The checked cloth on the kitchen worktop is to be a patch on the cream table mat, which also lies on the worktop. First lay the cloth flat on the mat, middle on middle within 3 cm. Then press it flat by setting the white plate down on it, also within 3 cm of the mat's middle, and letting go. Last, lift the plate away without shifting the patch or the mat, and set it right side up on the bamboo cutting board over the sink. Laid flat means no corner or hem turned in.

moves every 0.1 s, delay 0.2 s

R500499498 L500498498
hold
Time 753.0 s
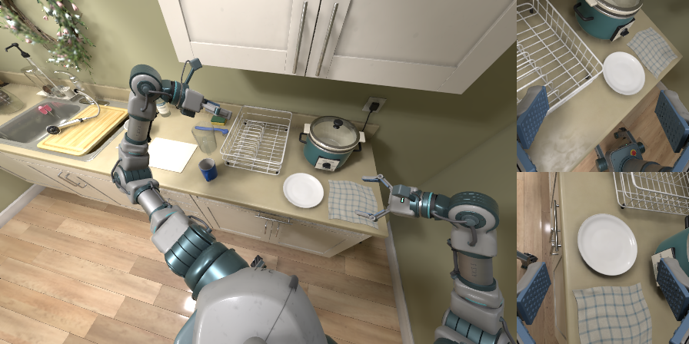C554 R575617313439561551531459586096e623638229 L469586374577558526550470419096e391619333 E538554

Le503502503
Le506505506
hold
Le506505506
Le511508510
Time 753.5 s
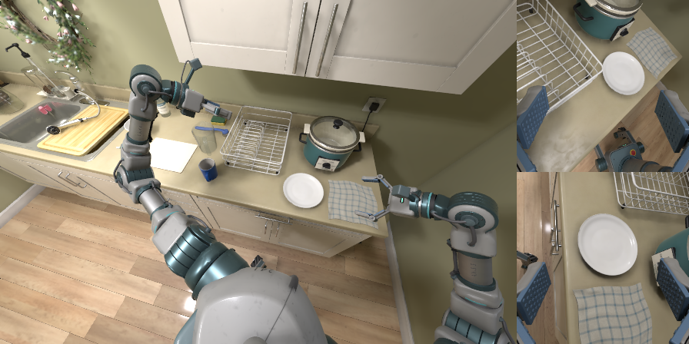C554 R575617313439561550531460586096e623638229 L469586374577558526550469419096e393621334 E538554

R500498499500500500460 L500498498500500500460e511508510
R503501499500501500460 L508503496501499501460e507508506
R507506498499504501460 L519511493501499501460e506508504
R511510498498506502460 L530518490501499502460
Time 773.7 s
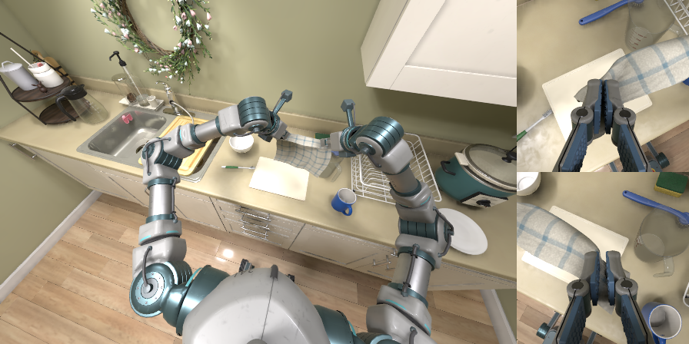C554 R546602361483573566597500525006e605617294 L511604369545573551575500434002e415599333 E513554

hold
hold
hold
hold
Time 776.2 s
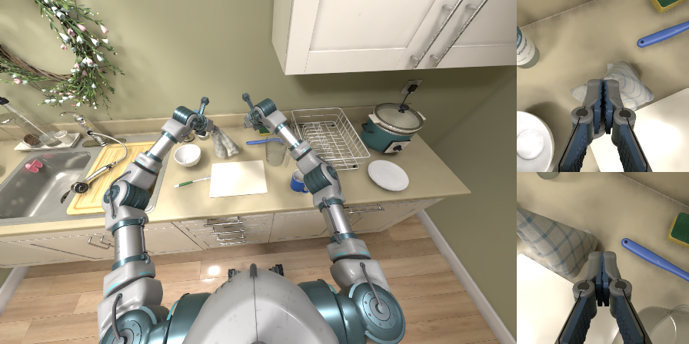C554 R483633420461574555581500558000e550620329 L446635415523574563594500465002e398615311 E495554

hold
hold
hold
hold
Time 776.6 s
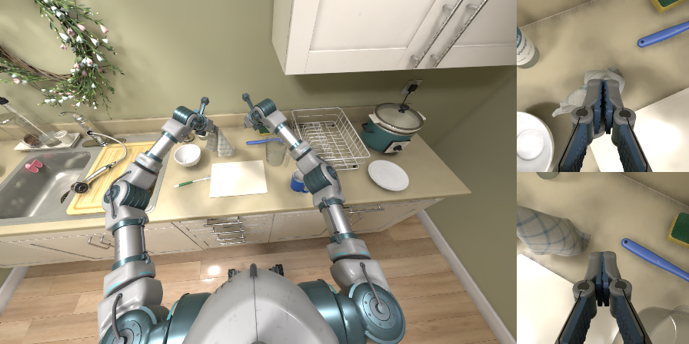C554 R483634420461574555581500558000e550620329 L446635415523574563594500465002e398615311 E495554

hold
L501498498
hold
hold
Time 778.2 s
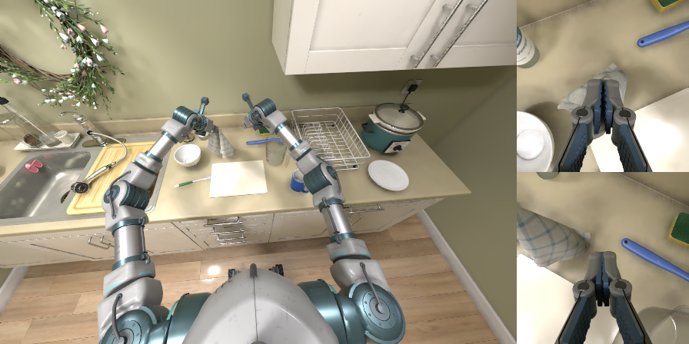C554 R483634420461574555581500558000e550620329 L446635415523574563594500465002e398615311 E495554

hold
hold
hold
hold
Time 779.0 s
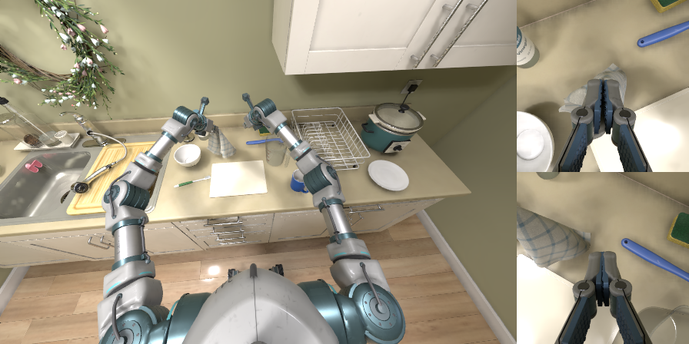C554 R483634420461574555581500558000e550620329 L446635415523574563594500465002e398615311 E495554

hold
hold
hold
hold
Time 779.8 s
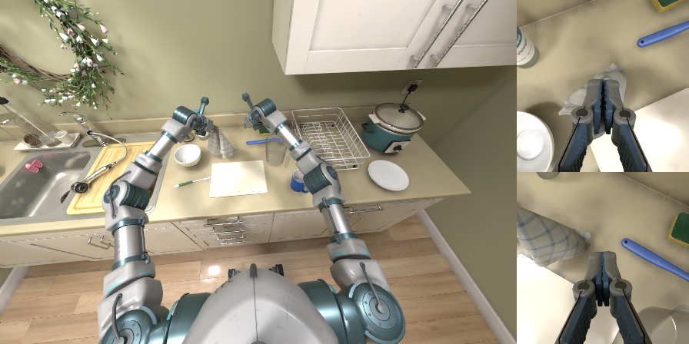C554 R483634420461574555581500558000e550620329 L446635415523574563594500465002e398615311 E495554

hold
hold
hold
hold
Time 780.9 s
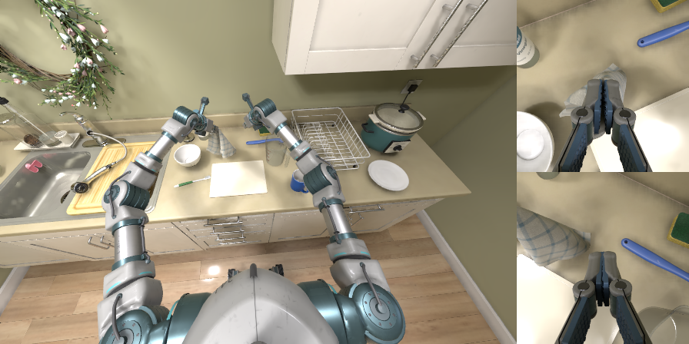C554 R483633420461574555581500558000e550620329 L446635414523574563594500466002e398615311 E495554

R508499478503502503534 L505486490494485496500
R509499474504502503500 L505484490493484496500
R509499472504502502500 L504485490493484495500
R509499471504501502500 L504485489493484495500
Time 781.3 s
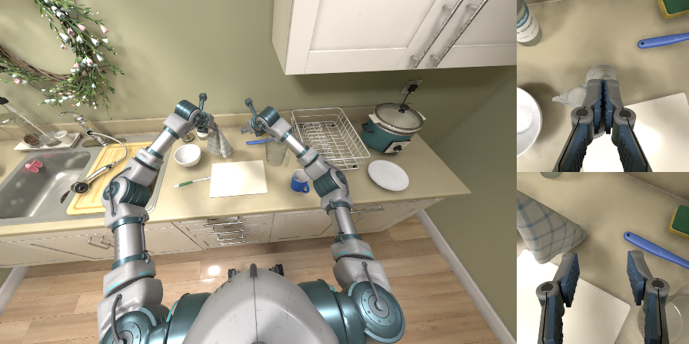C554 R485633411460570560583499556046e560626328 L447630411515578560599492486002e400611312 E495554

R508499471504501503500 L504486488493483495500
R508500472504502503500 L504487488493483495500
R507500472504502503500 L505489488492484495500
R505501471504502503500 L505489488493484495500
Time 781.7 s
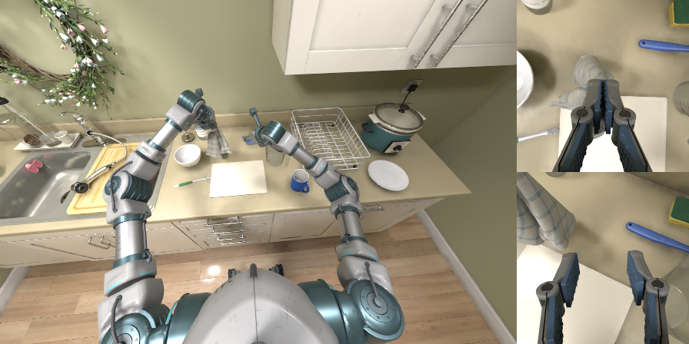C554 R489634399460564565585499553046e571633326 L449625407507584554598484512002e404606313 E495554

R504503471504502503500 L505490487493484495500
R503504472504502503500 L505490486493484495500
R501505472504502503500 L505491486493484495500
R499507472504502502500 L505493485493484495500
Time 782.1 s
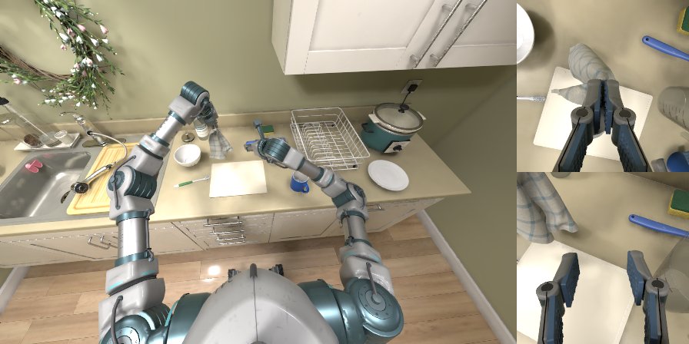C554 R491635387459558571586499550046e578639322 L450621402502589545590479538002e408602314 E495554

R497508472504502502500 L506493485493484495500
R496509473504502503500 L506494485493484495500
R496510474504502503500 L506495484492484495500
R495510474504502502500 L506495483492484495500
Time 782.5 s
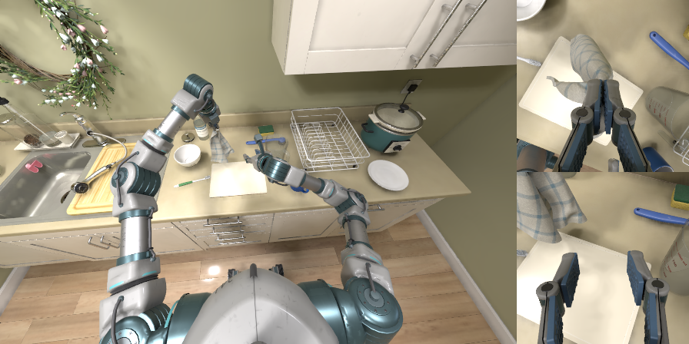C554 R490639375460551576588499548046e582645319 L453618396499594535576479561002e412598315 E495554

R494510474504503502500 L506496484493484495500
R494509477504502503500e499509496 L506497485494486495500e505495500
R492507478504501502500e509476508 L505497486494487496500e503491499
R493506480504501502500e515434520 L504497486495488496500e502490498
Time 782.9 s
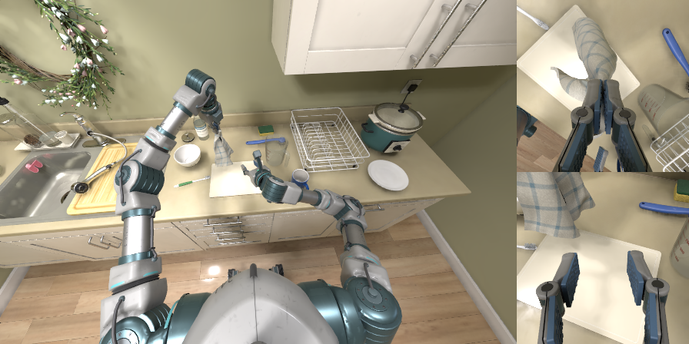C554 R487644364461545580590500544046e581652316 L455617390499597523558482580002e415597316 E495554

R496506483e510412522 L505497487495488496500e502492498
R498507485501500501500e496403517 L504498487495488496500e502493499
R497505486501500501500e481406510 L504498488495490496500e502493499
R499505488500501500500e472419503 L503498489496491497500e502493499
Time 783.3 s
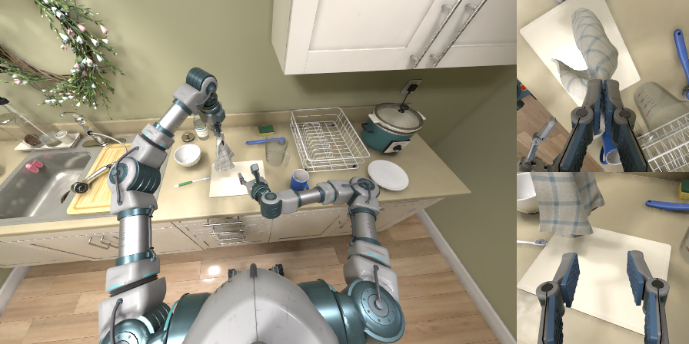C554 R485648356461539583590500543046e585630322 L457616385501599515541486590002e415593315 E495554

R501502494500501500500e478446498 L501497493497494498500e502495499
R502500498e491478498 L500498496
hold
hold
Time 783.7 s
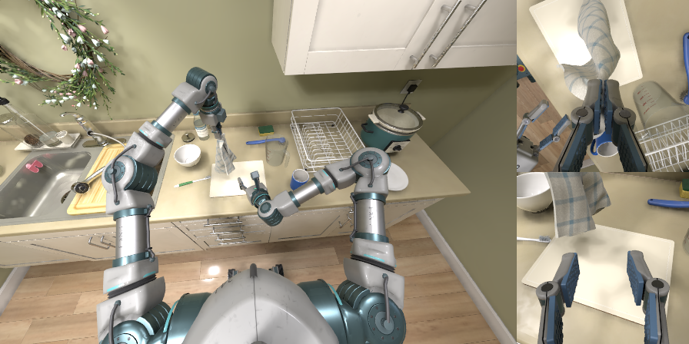C554 R485650353461536585591500542046e576596325 L459616382503599510530490595002e415590314 E495554

R501499499
hold
hold
L501498498
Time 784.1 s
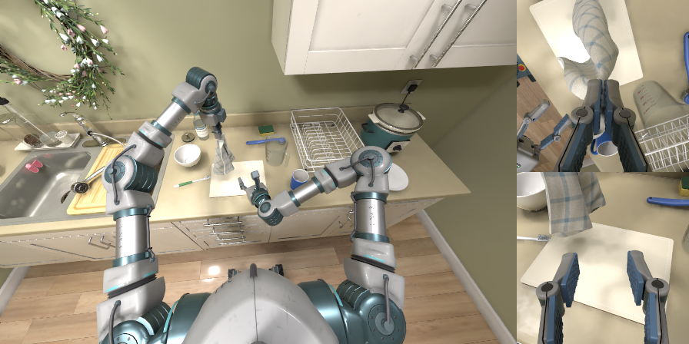C554 R485650353461537584591500542046e575595324 L459616381503599510530490595002e415590314 E495554

hold
hold
hold
hold
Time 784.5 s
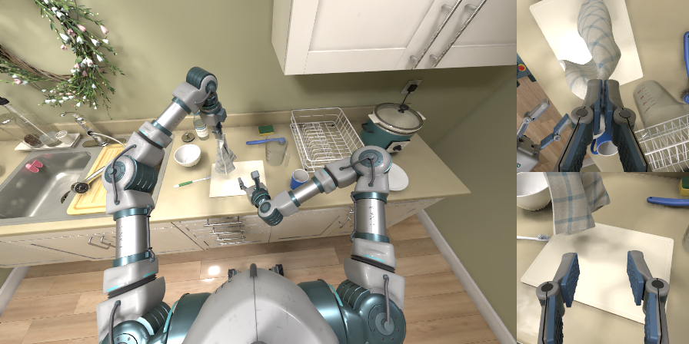C554 R485650353461537584591500542046e575594324 L459616381503599510530490595002e415590314 E495554

L500499498
hold
hold
hold
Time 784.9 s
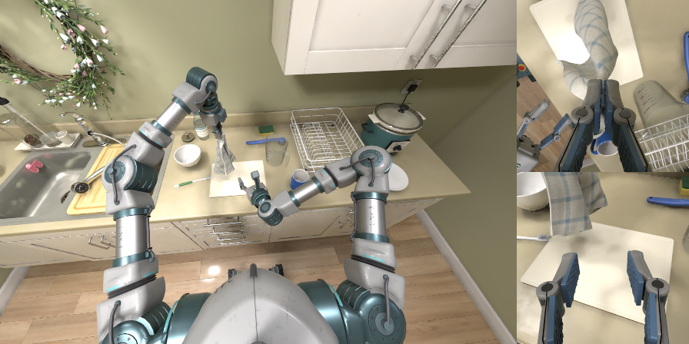C554 R485650353461537584591500542046e575594324 L459616381503599510530490595002e415590314 E495554

hold
hold
hold
hold
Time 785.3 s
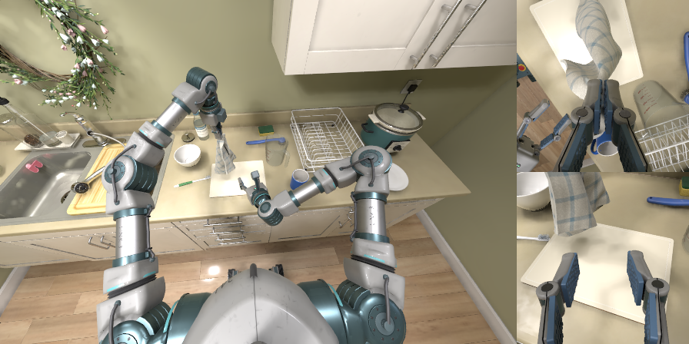C554 R485650353461537584591500542046e575594324 L459616381503599510530490595002e415590314 E495554

hold
hold
hold
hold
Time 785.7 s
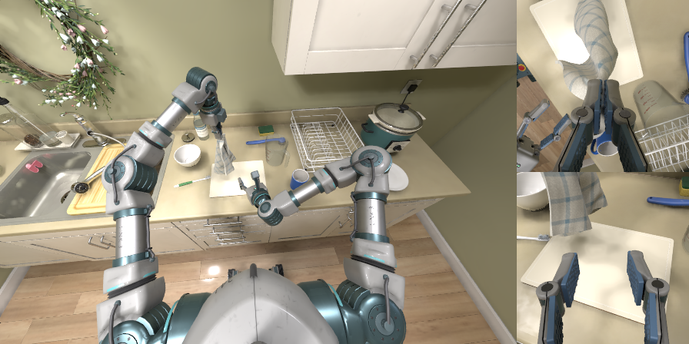C554 R485650353461537584591500542046e575594324 L459616381503599510530490595002e415590314 E495554

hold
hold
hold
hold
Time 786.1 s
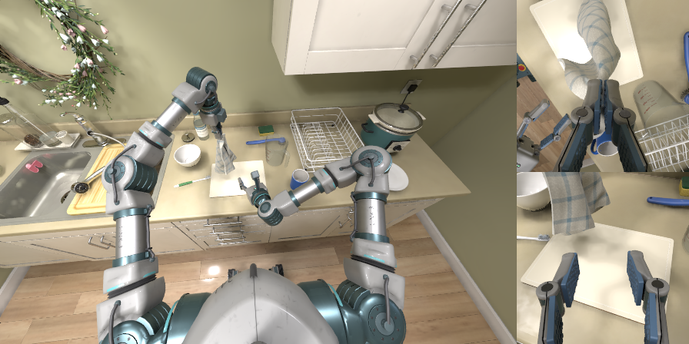C554 R485650353461537584591500542046e575594324 L459616381503599510530490595002e415590314 E495554

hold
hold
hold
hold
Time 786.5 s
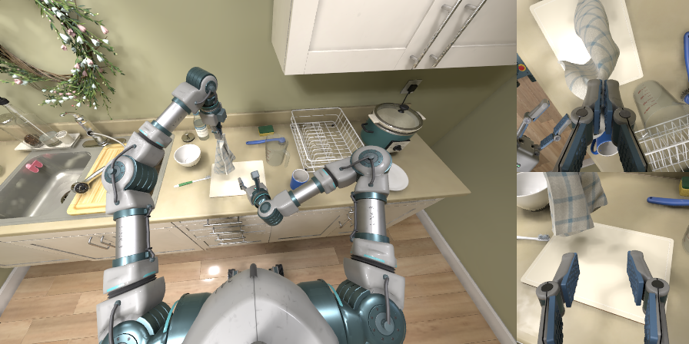C554 R485650353461537584591500542046e575594324 L459616381503599510530490595002e415590314 E495554

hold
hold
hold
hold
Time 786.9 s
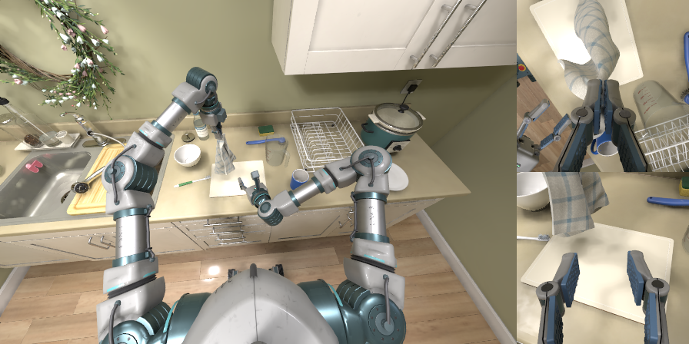C554 R485650353461537584591500542046e575594324 L459616381503599510530490595002e415590314 E495554

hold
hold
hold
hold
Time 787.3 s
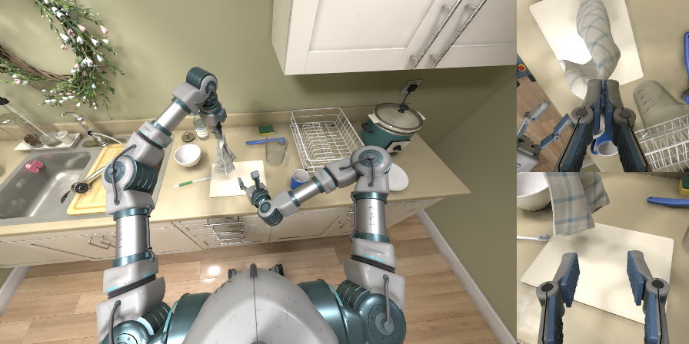C554 R485650353461537584591500542046e575594324 L459616381503599510530490595002e415590314 E495554

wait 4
R500497504498497498500
R501495510496493497500
R502493514494489496500
R502493516492487495500
R502492517493486495500e522491488
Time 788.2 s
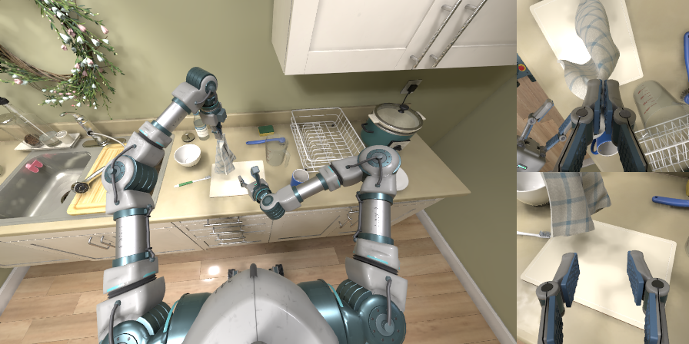C554 R485649356457542580588499548046e578592323 L459616381503599510530490595002e415590314 E495554

R501492518494486496500e521500491
R500493519497485499500e518508494
R499493520501484502500e517512496
R500494520503483503500e513512497
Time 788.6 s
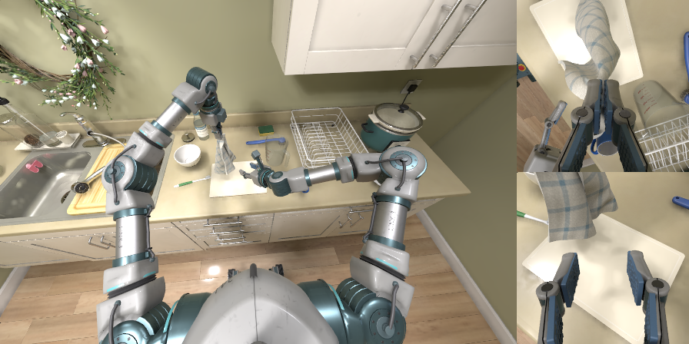C554 R485646364444552565576500565046e588588318 L459616381503599510530490595002e414590314 E495554

R500496518503484503500e505506499
R499497514502487503500e500500500
R499495511502491502500e496496501
R499497505501495501500e496496501
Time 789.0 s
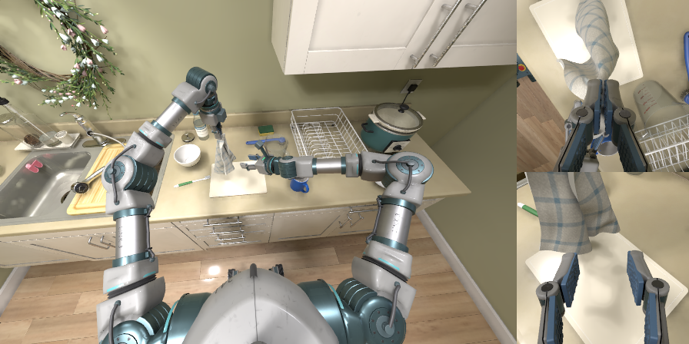C554 R485644373428547551558500582046e593592316 L459616381503599510530490595002e414590314 E495554

hold
hold
hold
hold
hold
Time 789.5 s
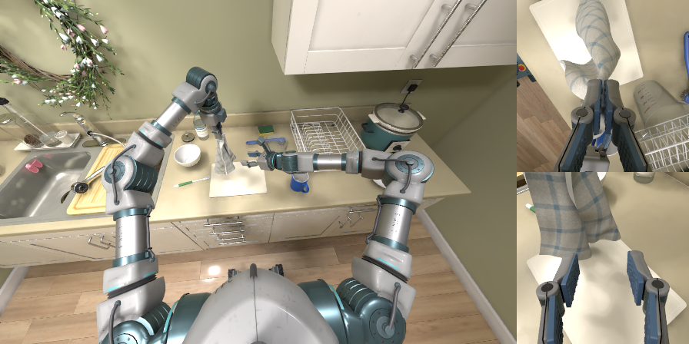C554 R485643376424545547552500585046e593590316 L459616381503599510530490595002e414590314 E495554

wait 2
R499499498500502500492 L500498499500495499500
R498499497500504500500 L501498500501490499500
R498500496500505500500 L501499500501487499500
R498500495500506500500 L501499500501484499500
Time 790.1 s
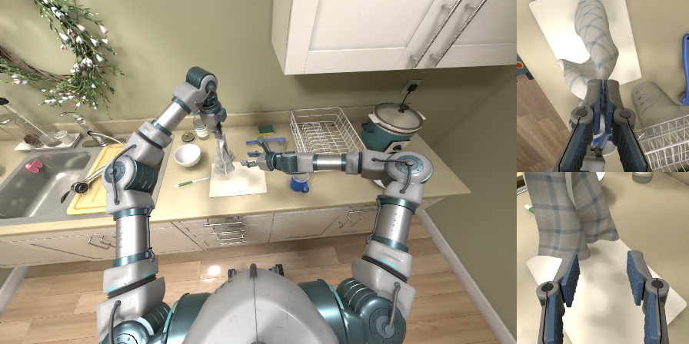C554 R485643375425545548554500584042e593591316 L459616381503599510525490596002e415590314 E495554

R497500494500507500500 L501499501501483498500
R497499494500507500500 L501498502501483498500
R497500495500508500500 L501498501501482499500
R497500494500508500500 L501498501501482499500
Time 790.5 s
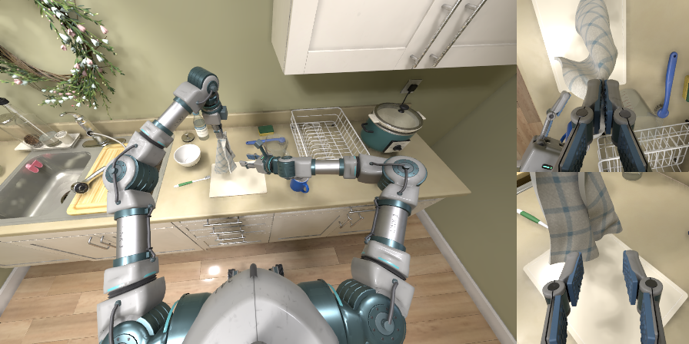C554 R484644374430546555562500579038e594597317 L460616382502599512501488599002e415590314 E495554

R497500494500508500500 L501499501501483499500
R496499494500508500500 L501499501501482499500
R497500494500508499500 L501499501501482499500
R497499494500507499500 L501498501501483498500
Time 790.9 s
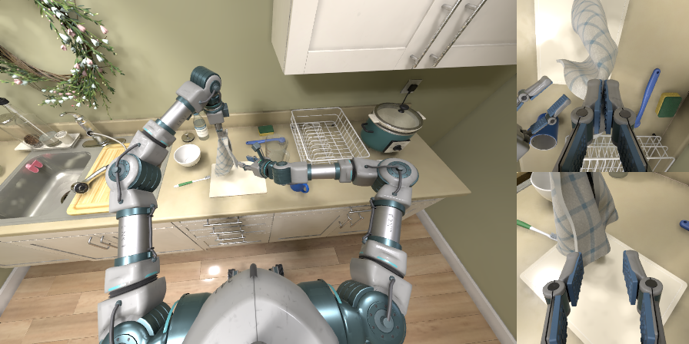C554 R483645372437546563571501570038e593601318 L460616384500599513474488596002e417589314 E495554

R497499495500506500500 L501498501501483498500
R498499496500506500500 L500499501501484499500
R499499496500505500500 L500499500501487499500
R498499497501503500500e493500503 L500498500501491499500
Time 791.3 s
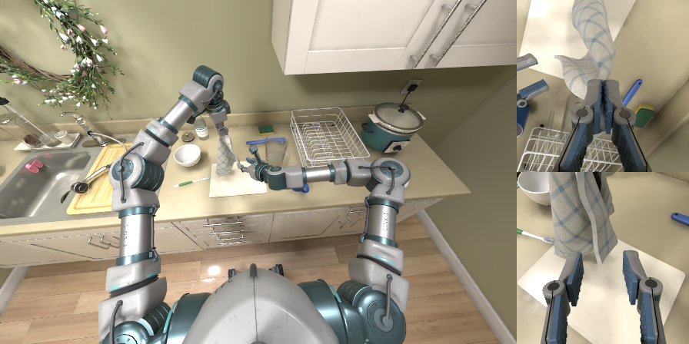C554 R482645370445547569578500563038e589603320 L461616385499599513449488585002e419589315 E495554

Re495499502 L500498499500495500500
L500499498500498500500
hold
hold
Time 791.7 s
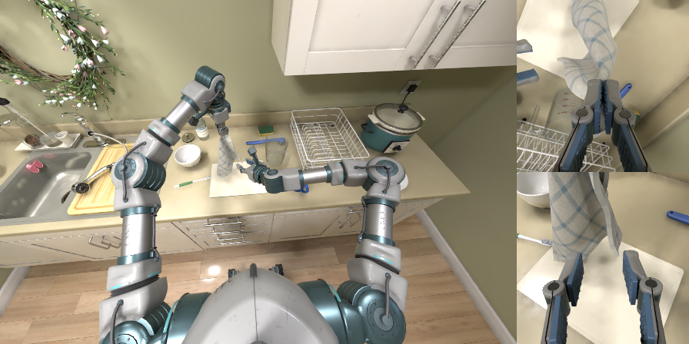C554 R481646370448547571580500559038e587604322 L462616386497599514439488579002e420589315 E495554

hold
hold
hold
hold
